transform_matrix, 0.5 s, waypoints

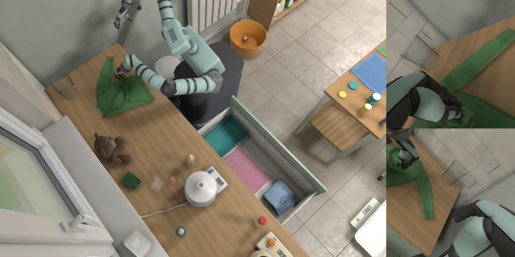R 369 -384 475, 0 0 -100, 100 0 0, 81, tips 13 -10 103, 18 89 104, 3 90 105. L 558 -159 334, 0 -1 -100, -86 51 -1, 0, tips 12 -33 105, 18 -43 106, 2 -41 105. Base. Camera 732 912 1883, -20 -32 -93, -82 57 -1
right matrix: 0.000 1.000 -0.002 0.369 1.000 0.000 0.003 -0.384 0.003 -0.002 -1.000 0.475; gripper: 0.081; thumb: 0.013 -0.010 0.103; index: 0.018 0.089 0.104; middle: 0.003 0.090 0.105
left matrix: -0.507 -0.862 0.002 0.558 -0.862 0.507 -0.007 -0.159 0.005 -0.006 -1.000 0.334; gripper: 0.000; thumb: 0.012 -0.033 0.105; index: 0.018 -0.043 0.106; middle: 0.002 -0.041 0.105
base: 0.000 0.000 0.000

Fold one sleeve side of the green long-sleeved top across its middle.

right matrix: 0.000 1.000 -0.002 0.369 1.000 0.000 0.001 -0.384 0.001 -0.002 -1.000 0.475
left matrix: -0.243 -0.970 -0.005 0.522 -0.970 0.243 0.002 -0.120 0.000 0.005 -1.000 0.325; gripper: 0.001; thumb: 0.018 -0.074 0.080; index: 0.015 -0.016 0.090; middle: 0.005 -0.030 0.098
